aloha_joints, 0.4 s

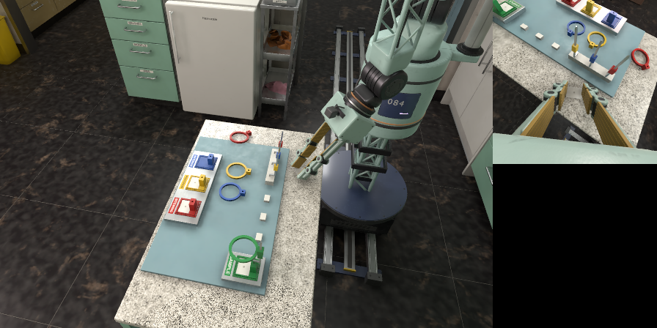R joints 20 45 143 35 -40 9, 554 -324 29, 25 -49 -84, -89 -46 0, 39. Torso joints 190. Base. Camera 1276 -342 788, -67 -15 -73, -21 98 0
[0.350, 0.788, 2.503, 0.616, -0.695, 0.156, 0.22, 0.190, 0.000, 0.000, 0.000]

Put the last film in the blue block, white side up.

[0.349, 0.653, 2.484, 0.799, -0.578, -0.005, 0.20, 0.190, 0.000, 0.000, 0.000]
